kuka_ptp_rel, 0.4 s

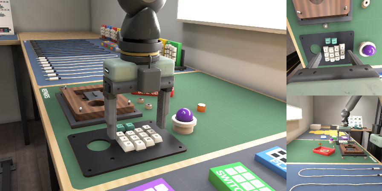R joints 78 28 -12 123 12 30 79, 50 -419 33, 0 0 -100, 2 -100 0, 87. Torso joints 482. Base. Camera -315 -247 235, 84 -42 -34, -43 -90 3

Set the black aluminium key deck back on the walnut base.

PTP_REL {A1 0.49, A2 1.90, A3 0.58, A4 -0.04, A5 0.87, A6 -1.82, A7 -0.75}
